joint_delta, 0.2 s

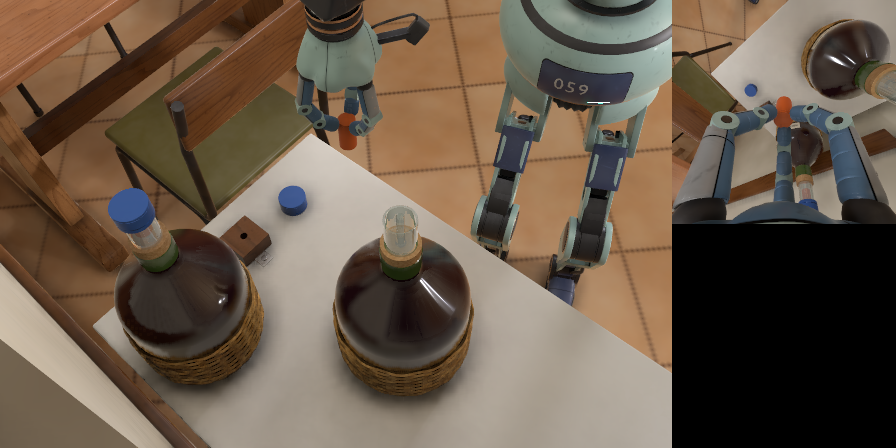R joints 34 20 90 5 63 -37, 420 -279 347, -1 0 -100, 100 3 -1, 18, tips 0 -18 146, 14 8 145, -15 9 145. Torso joints 265. Base. Camera 939 -53 980, -49 -25 -84, -32 94 -9

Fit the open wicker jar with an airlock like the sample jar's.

R459503433497561541485t500507497i493495496m508495496 B500500500
